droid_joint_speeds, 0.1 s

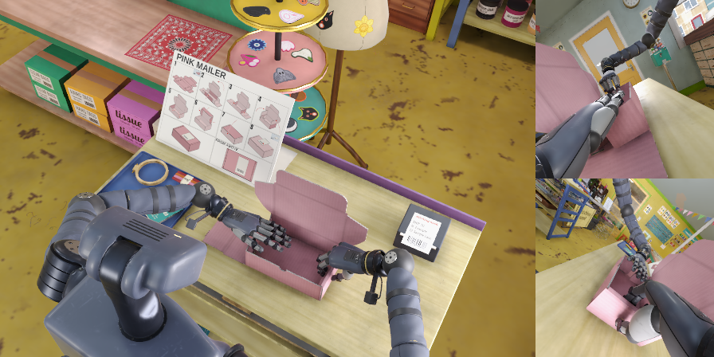R joints 53 40 -59 80 112 -68 -76, 529 -126 900, 1 27 -96, -11 96 26, 13, tips 16 36 123, 23 64 124, 6 64 123, -11 45 58, -22 41 52. L joints 46 42 -67 81 134 -50 -80, 495 82 862, -9 -54 -84, -17 84 -52, 29, tips 54 -104 75, 27 -143 97, 4 -153 102, -18 -145 98, -39 -123 84. Torso joints 722. Base. Camera -200 -404 2190, 54 35 -76, 56 -83 1

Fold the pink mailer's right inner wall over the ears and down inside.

[-0.16, 0.04, 0.22, -0.06, 0.30, -0.05, -0.26, 1.00, -0.003, 0.015, -0.002, -0.001, -0.009, 0.006, 0.000, 0.000, 0.000, 0.000, 0.000, 0.000, 0.000, 0.000, 0.000, -0.01, 0.02, 0.00, 0.03, -0.01, 0.02, 0.01, 0.68, 0.000, 0.000, 0.000, 0.000, 0.000, 0.000, 0.000, 0.000, 0.000, 0.000, 0.000, 0.000, 0.000, 0.000, 0.000, 0.002, 0.000, 0.000, 0.00]
